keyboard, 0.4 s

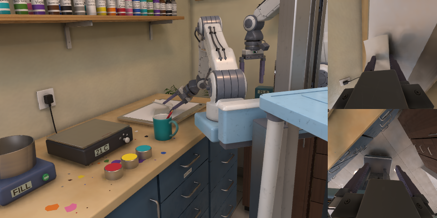R 370 242 1191, 0 100 0, 98 0 21, 80. L 1 394 1399, -71 58 38, 60 80 -10, 39. Camera 450, -1 28 96, 100 5 0

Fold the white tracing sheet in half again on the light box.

L> r5 w1 k8 e1 l11
